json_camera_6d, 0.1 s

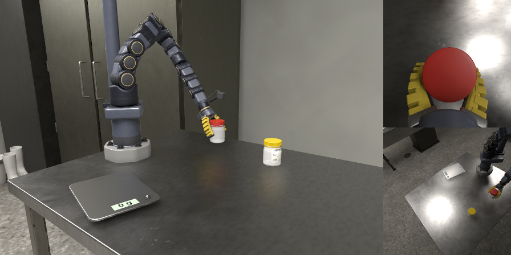R 93 14 1077, 43 88 -21, -71 19 -68, 50. Camera 346, -2 -97 -24
{"arm": {"position": [0.093, 0.014, 1.077], "rotation": [0.555, -0.439, -0.706, -0.713, 0.186, -0.676], "gripper": 0.050}}

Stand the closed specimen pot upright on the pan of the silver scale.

{"arm": {"position": [0.096, 0.020, 1.019], "rotation": [0.439, -0.419, -0.795, -0.830, 0.150, -0.537], "gripper": 0.043}}
